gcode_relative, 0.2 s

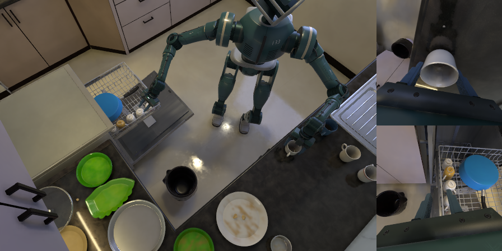R 453 -619 790, 43 -47 -77, -47 -84 26, 35. L 533 300 889, 26 -11 -96, 42 91 1, 75. Base. Camera 1131 -136 2158, -42 -11 -90, -26 97 0

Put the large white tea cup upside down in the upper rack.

T2 G91 G1 X0.0 Y0.0 Z0.0 A0.0 B0.0 C0.0 S65.3
